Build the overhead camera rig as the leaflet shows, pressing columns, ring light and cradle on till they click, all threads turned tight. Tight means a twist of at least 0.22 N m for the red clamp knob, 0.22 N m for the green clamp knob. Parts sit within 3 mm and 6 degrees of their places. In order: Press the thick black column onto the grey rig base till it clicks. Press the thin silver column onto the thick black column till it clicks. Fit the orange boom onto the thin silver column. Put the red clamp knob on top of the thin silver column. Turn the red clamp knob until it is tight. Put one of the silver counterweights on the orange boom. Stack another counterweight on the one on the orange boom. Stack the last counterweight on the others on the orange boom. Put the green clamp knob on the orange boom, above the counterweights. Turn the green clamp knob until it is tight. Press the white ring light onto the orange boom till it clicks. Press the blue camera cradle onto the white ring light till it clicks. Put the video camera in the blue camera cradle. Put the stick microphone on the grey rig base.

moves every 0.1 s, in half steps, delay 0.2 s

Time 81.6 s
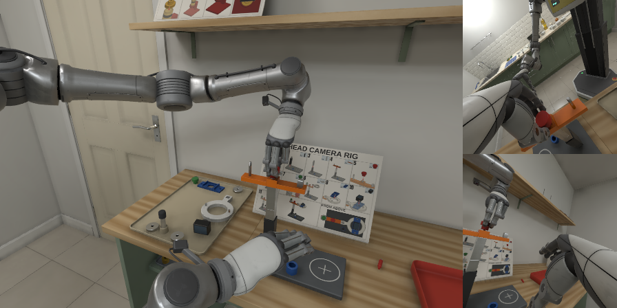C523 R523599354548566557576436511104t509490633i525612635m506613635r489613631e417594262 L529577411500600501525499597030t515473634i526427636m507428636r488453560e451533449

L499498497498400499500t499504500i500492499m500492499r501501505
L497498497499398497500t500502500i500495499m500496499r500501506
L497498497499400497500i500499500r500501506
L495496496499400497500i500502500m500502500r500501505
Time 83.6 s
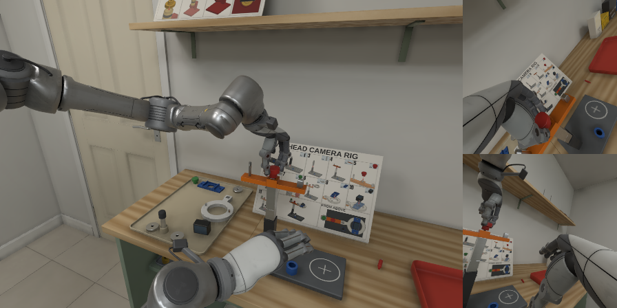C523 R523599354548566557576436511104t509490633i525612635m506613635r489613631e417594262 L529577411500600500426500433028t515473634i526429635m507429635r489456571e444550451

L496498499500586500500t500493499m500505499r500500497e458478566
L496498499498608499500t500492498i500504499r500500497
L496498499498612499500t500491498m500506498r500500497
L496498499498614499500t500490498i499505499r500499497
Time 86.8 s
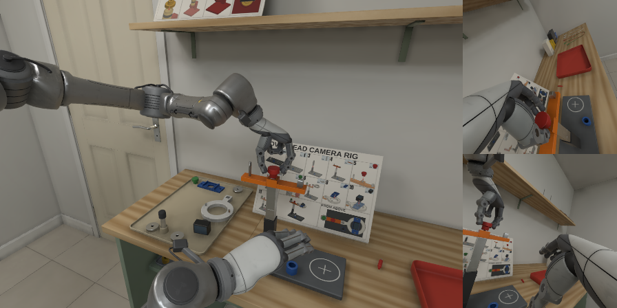C523 R523599354548566557576436511104t509490633i525612635m506613635r489613631e417594262 L529578412500600498411499454032t515474634i526427636m506425635r489456571e440545459

L497496497t500501500i500501500m500505500
Lt500498499i499502499m500501499
L496498499502500501500t500493499i499504499m500502499r500500498
L498498499502508501500t501491499i499505499r500500497
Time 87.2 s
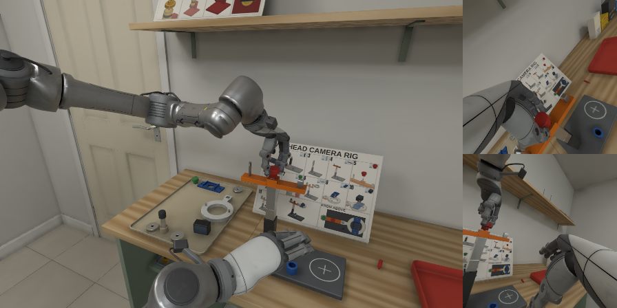C523 R523599354548566557576436511104t509490633i525612635m506613635r489613631e417594262 L529577411501600499426500433029t515474634i526429636m506429636r489456571e444547453

L499496497500546500500t500492499m500503499r500500497
L499498497500586500500t500492499i499506499m500504499r500500497
L496498501500608500500t501491498r500500497
L496498501498614499500t501490498m500504499r500500497e455466563
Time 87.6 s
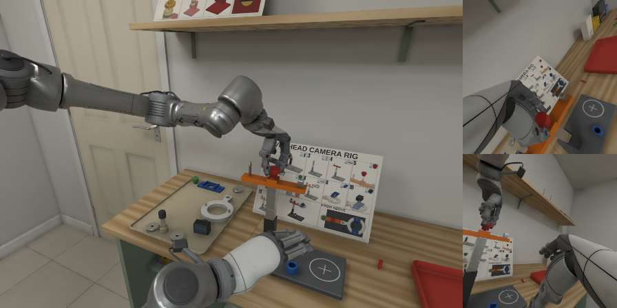C523 R523599354548566557576436511104t509490633i525612635m506613635r489613631e417594262 L529577411500600500413500451028t515473634i526429636m506429635r489456568e440545460

L496498499498614499500t501489497i499507498m500505498r500499497
L498498499498612499500t500489497i499508498r500499497
L498498499496610499500t500489498r500499497
L497498501496608499500t500489498r500499497
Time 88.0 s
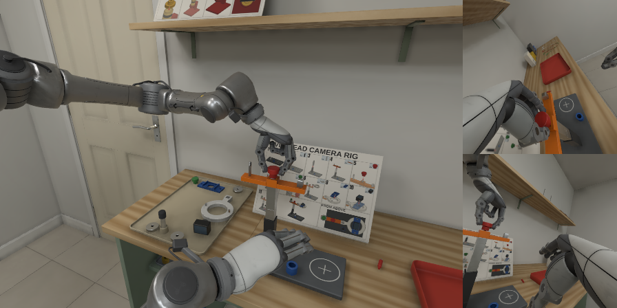C523 R523599354548566557576436511104t509490633i525612635m506613635r489613631e417594262 L529578411499600501405499531027t515472634i526429636m506429635r489456564e433537470

L499498502498608499500t500489498
L498496499498610499500t500489498r500499498
L499496497498612499500t500490498r500499499
L499496497500614500500t500490497
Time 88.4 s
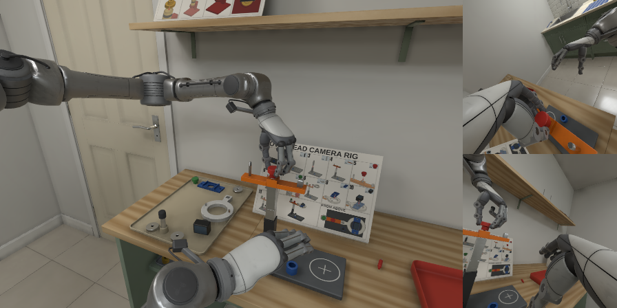C523 R523599354548566557576436511104t509490633i525612635m506613635r489613631e417594262 L529578412500600501457500590027t515471634i526429636m507429635r489455561e440533463

L499498497502614501500t500490497
L499498497502608501500t500492498i499507498m500505499
L497496497501574503500t500497500i500503500m500502500
Lt500501501i500501500m500501500
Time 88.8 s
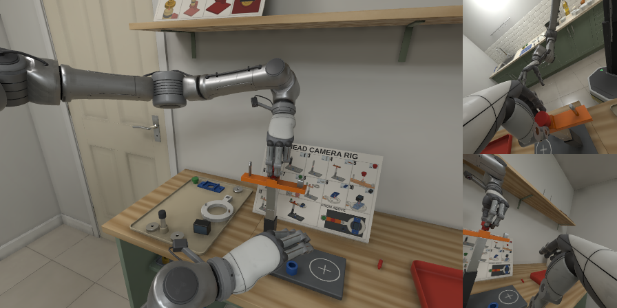C523 R523599354548566557576436511104t509490633i525612635m506613635r489613631e417594262 L529578412501600499546500589027t515471634i526428636m507428635r489454560e458527438

L496498501502474501500i499500500m500500499
L493498502503426499500t500501500i499500500m500499500e451532606
L492498504500404500500t500501500i499500500m500498500
L491498501498400499500t500503499i500498499m500496500
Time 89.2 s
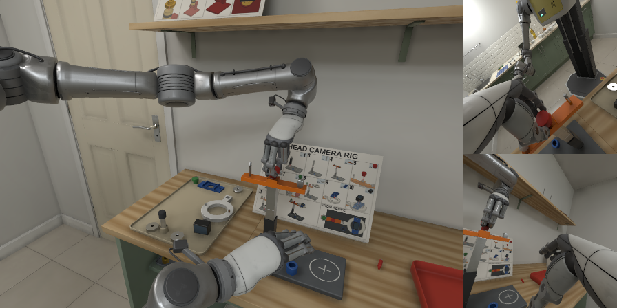C523 R523599353548566557576436511104t509490633i525612635m506613635r489613631e417594262 L530578411500600500543500590029t515472635i526426637m507428635r489454560e455528443

L494498498498400499500t499506500i500493499m500493500r500501503
L497496497498400499500t499505500i499493499m500493500r500501506e435508579
L498496495498400499500t500503500i499495499m500496500r500501506
L497498497499400497500i500500499m500500499r500501506
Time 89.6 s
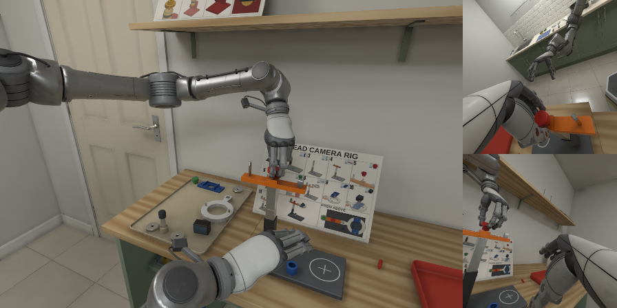C523 R523599354548566557576436511104t509490633i525612635m506613635r489613631e417594262 L529578412499600501472499596038t514476634i526422636m507422635r489454562e440532464

L495498496499402497500i500502500m500501500r500501505
L495498496499402497500m500501500r500501504
L498498495499400497500
L499498496499400497500t500499500i500501500m500501500
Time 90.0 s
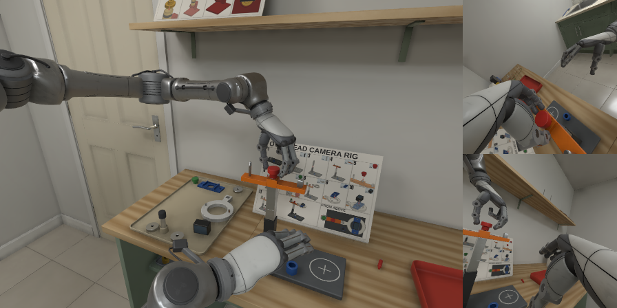C523 R523599354548566557576436511104t509490633i525612635m506613635r489613631e417594262 L529578412499600500411499545041t514478634i525421635m507420635r489456570e432533471

L498498495501400498500t501496500i500504500m500504500
L497498497503400499500i500505500m500505500
L499496496503400499500t501496500i500505500m500505500
L499498496502404501500t501496500i500505500m500505500
